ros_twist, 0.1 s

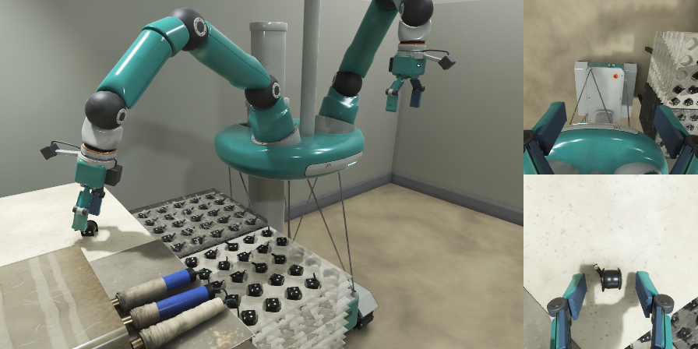R 191 -763 802, -18 -24 -95, -80 60 0, 58. L 438 -32 983, 0 0 -100, 0 -100 0, 96. Camera 956 -893 1145, -74 58 -34, 61 79 0

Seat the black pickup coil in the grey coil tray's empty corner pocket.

right_twist: {linear: {x: 0.000, y: -0.002, z: -0.009}, angular: {x: 0.00, y: 0.00, z: 0.00}}
right_gripper: {position: 0.058}
left_twist: {linear: {x: 0.000, y: 0.000, z: 0.000}, angular: {x: 0.00, y: 0.00, z: 0.00}}
left_gripper: {position: 0.096}
